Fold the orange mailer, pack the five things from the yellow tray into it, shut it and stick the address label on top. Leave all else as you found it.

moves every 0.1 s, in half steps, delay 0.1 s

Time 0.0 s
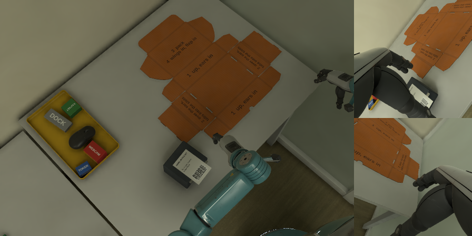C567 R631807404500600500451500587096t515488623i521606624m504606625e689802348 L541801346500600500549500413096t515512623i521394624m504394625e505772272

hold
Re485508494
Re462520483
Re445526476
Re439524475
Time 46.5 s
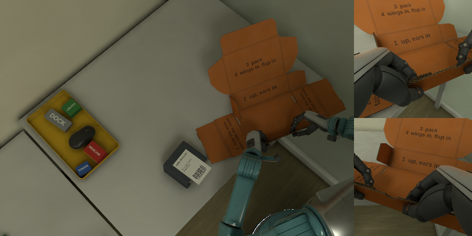C567 R608843382443579477463500593000t515539624i521553625m504556625e708834345 L581847373559579517530498405007t516462623i521440623m504440625e540830274

Ri499492497
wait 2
Rt502513496
Lt499491497m501509496
R495500502499502502500 L494500504500502500500
R487500504499506502500 L484500510500504500500
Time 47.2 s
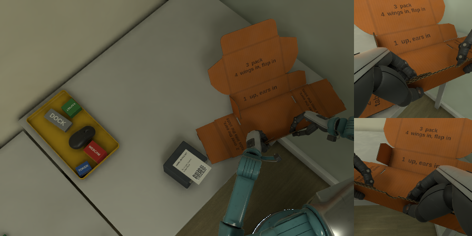C567 R608843383443579478463500593000t515540624i521553625m504555625e707834345 L581847373559579517530498405007t516462623i521440624m504441625e539830274

R477500506500508500500 L475500514500506500500
R471500508500508500500 L468500518500508500500t499493498m500508497
R468500510500510500500 L464500522500510500500t500491497i500503499
R463500510500512500500 L460500525500512500500
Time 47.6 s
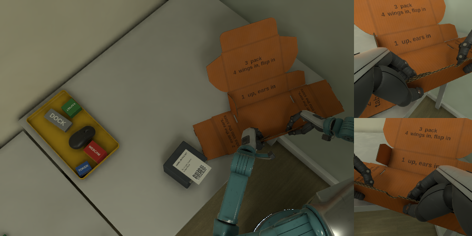C567 R603843384441579481469500595000t515540624i521553625m504555625e700836344 L576847376560579514525498403006t516462623i521440624m505441625e534827278

R460500513500514500500 L455500526500514500500t500490497m500508496
R456500516500514500500e451502508 L451500529500514500500
R452500516500516500500e454496524 L449500534500514500500
R452500516500516500500e454492528 L448500536500516500500
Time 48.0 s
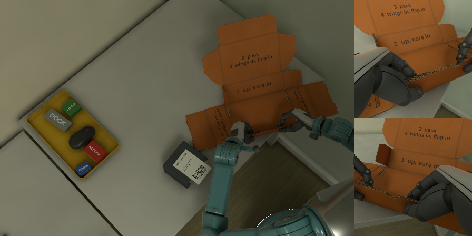C567 R594843387440579487478500598000t515540624i521553625m504555625e689837346 L566847382561579508515498401006t516462623i521440623m504442625e528822284

R451500517500512500500e455490531 L448500532500514500500
R451500517500510500500e458486537 L450500528500508500500
R446500517e459480540 L447500524499504502500
R443500515500504500500e453482530 L443500520499504502500
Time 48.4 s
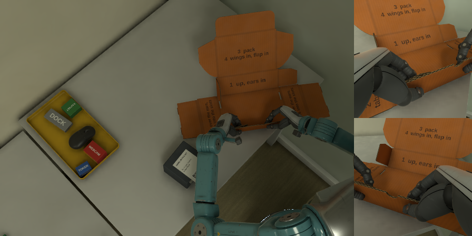C567 R583843391439579492487500599000t515540624i521553625m504555625e680834353 L555847388562579502506498400006t516462623i521440623m504442625e525818292

R447500507e453488512 L446500508
R455500495e460494500 L455502495500500500500
R464498486e470496493 L465500484
R472500481500498500500 L472500476500496500500
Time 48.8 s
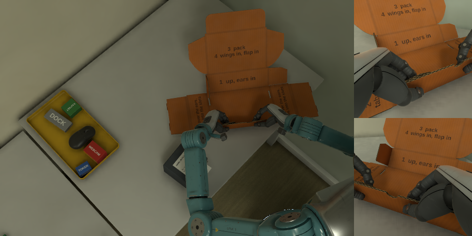C567 R572843392439579493489500599000t515540624i521553625m504555625e671832355 L544847389562579502504498400006t516462623i521440623m504442625e522816293

R475500478500496500500 L475500474500494500500
R479500480500494500500 L480500474500494500500t499491497m500509496
R482500482e492496503 L482500477t499495499i500500501m500508497
R486500484500496500500e495494509 L488502480500496500500t499494498
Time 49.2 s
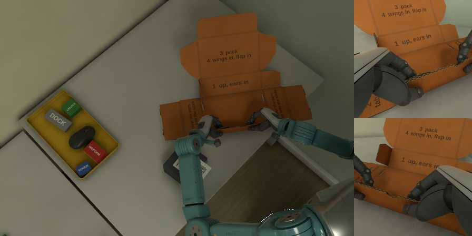C567 R567843387439579491485500599000t515540624i521553625m504555625e668831354 L539847384562579504508499400006t516462623i521440623m504442625e521815286

R491500491e498496508 L491500486i500501500
R496500498500498500500 Lt500491497i500502499m501508496
R500500500 Lt500490497i500503499m501509496
Li500503499
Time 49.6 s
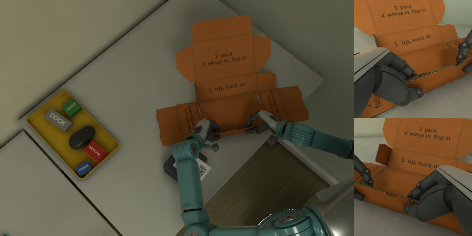C567 R566843386439579490484500599000t515540624i521553625m504555625e668830355 L538847381561579505509499400006t516462623i521440624m504442625e520815284

Lt499493498i500501499m500508496
Lt499494498
L503502499i500501500 B500501499
R503500499 L503502499498498499500t500492498 B501502499
R505500498 L504500497t500490497i500503499m501509496 B501503499
R505500498500498500500 L505500498 B501504498
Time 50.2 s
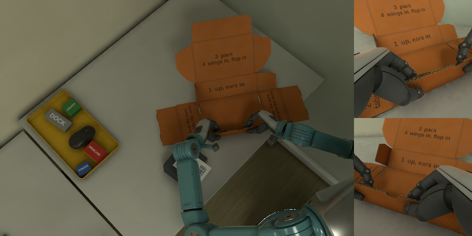C567 R566843386439579490484500599000t515540624i521553625m504555625e667831355 L538847382562578505510498401006t515463624i521440624m504442625e519815284

R507500499 L506500496i500502499 B501506497
R507500499 L509500496500498500500 B502507497
R508500497 L509502496t500493498i500500501m500508497 B502507497
R510500498500498500500 L511500497 B502507496
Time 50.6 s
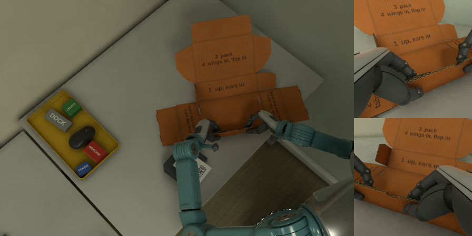C567 R566843386439579490484500599000t515540624i521553625m504555625e667831354 L537847381562579505510498401006t516462624i521441624m504442625e517815284

R513500497 L513500496500498500500i500501500 B502508496
R513500497500498500500 L513502496t500492497 B503510495
R513500496500498500500 L514502494500498500500 B503511495
R513500496500498500500 L514500494 B503511494
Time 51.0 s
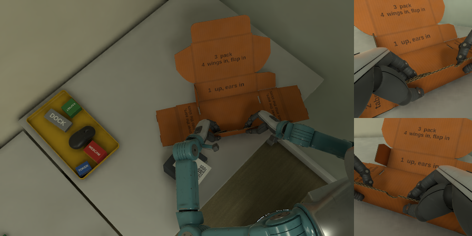C567 R566843386439579490484500599000t515540624i521553625m504555625e667832353 L538847381562579505509498400006t516463624i521440624m504443625e513816283

R515500497500498500500 L516500495499498502500 B503512494
R517500498500496500500 L517500493500496500500 B503513494
R517500498 L517500493500496500500t500493498 B504513494
R518500496500498500500 L517500493 B504513493
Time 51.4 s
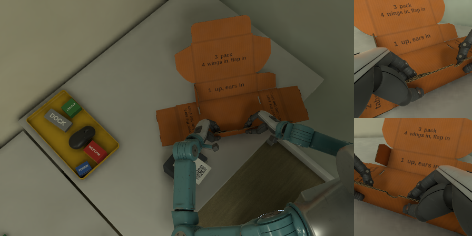C567 R565843385439579490483500599000t515540624i521553625m504555625e666833352 L537847381561579505510499400006t516463624i521440624m504443626e508816283

R520500497498498499500 L521502495500498500500 B504514493
R520500497498496499500 L522500493500496500500t500492498 B504515493
R520500497500496500500 L520500492500496500500 B504515493
R520500497 L520502492 B504515492
